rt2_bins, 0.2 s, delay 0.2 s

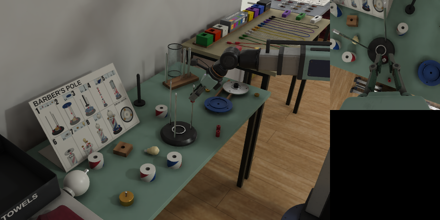R 247 -652 199, 19 -53 -82, -94 -34 0, 17. Base. Camera 1225 -81 893, -67 -49 -56, -59 80 0

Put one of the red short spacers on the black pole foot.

0 128 129 99 128 128 128 233 128 128 128
